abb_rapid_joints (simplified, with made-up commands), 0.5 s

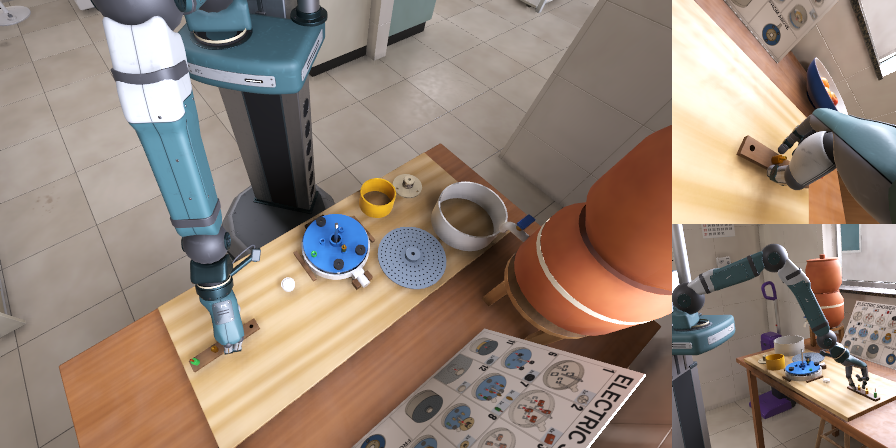R joints -17 64 94 -17 -19, 637 185 42, 11 -17 -98, 84 54 0, 12, tips 15 28 124, 15 66 126, 6 43 74. Torso joints 728. Base. Camera 732 419 748, -51 -10 -86, -23 97 2
MoveAbsJ [-17.4,64.4,93.6,-16.7,-18.9], v10, fine, tool0;
g_MoveTo 11.5;
Set_thumb [15.1,28.3,123.9];
Set_index [15.4,66.2,125.6];
Set_middle [6.5,43.5,74.1];
Set_torso [728.1];
Set_base [0.0,0.0,0.0];

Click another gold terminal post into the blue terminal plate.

g_MoveTo 1.7;
Set_thumb [15.1,33.8,123.9];
Set_index [16.0,57.6,125.7];
Set_middle [6.2,43.5,73.7];
